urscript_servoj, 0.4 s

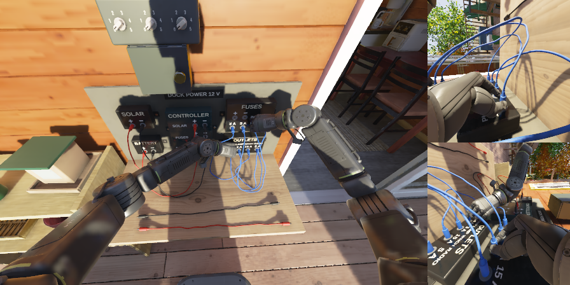R joints 40 41 -27 93 79 -64 -88, 609 -202 236, 69 8 -72, -11 99 0, 0, tips 14 31 104, 14 50 105, 6 38 52, -9 36 47, -18 35 43. L joints 55 7 -70 61 75 -33 -85, 611 -108 93, 66 -19 -73, 28 96 0, 0, tips 15 -33 103, 14 -51 106, 6 -38 52, -9 -36 47, -19 -35 42. Torso joints 688. Base. Camera 129 -6 655, 70 -4 -71, -6 -100 0
servoj([0.7036, 0.7076, -0.4645, 1.6200, 1.3869, -1.1204, -1.5441]) # right
rq_move(255) # right
set_thumb([0.014, 0.031, 0.104]) # right
set_index([0.014, 0.050, 0.105]) # right
set_middle([0.006, 0.038, 0.052]) # right
set_ring([-0.009, 0.036, 0.047]) # right
set_little([-0.018, 0.035, 0.043]) # right
servoj([0.9592, 0.1278, -1.2290, 1.0706, 1.3057, -0.5755, -1.4774]) # left
rq_move(255) # left
set_thumb([0.015, -0.033, 0.103]) # left
set_index([0.014, -0.051, 0.106]) # left
set_middle([0.006, -0.038, 0.052]) # left
set_ring([-0.009, -0.036, 0.047]) # left
set_little([-0.019, -0.035, 0.042]) # left
set_torso([0.688])
set_base([0.000, 0.000, 0.0000])

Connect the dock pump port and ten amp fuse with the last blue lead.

servoj([0.6882, 0.7216, -0.4587, 1.6519, 1.3852, -1.1174, -1.5266]) # right
set_thumb([0.014, 0.030, 0.104]) # right
set_index([0.014, 0.051, 0.105]) # right
set_middle([0.006, 0.037, 0.053]) # right
set_ring([-0.009, 0.036, 0.046]) # right
servoj([0.9530, 0.1408, -1.2371, 1.1067, 1.2648, -0.5681, -1.4306]) # left
set_thumb([0.016, -0.033, 0.103]) # left
set_index([0.013, -0.051, 0.106]) # left
set_little([-0.018, -0.035, 0.042]) # left
set_base([0.000, 0.000, 0.0004])
